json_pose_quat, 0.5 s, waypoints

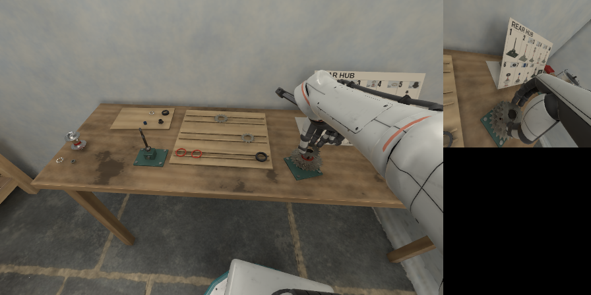R 552 -8 121, 1 0 -100, 75 -66 1, 52, tips 21 30 176, 34 101 178, 9 105 178, -14 61 80, -31 59 73. Base. Camera 18 177 604, 67 17 -72, 25 -97 0
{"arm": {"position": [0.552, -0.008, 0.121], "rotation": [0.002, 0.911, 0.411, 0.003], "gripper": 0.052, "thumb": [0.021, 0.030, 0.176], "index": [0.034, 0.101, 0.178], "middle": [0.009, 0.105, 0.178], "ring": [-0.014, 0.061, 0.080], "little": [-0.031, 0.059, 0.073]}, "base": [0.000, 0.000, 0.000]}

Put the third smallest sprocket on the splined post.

{"arm": {"position": [0.554, -0.015, 0.112], "gripper": 0.037, "thumb": [0.023, 0.049, 0.172], "index": [0.032, 0.093, 0.177], "middle": [0.009, 0.094, 0.175], "ring": [-0.014, 0.061, 0.079]}}
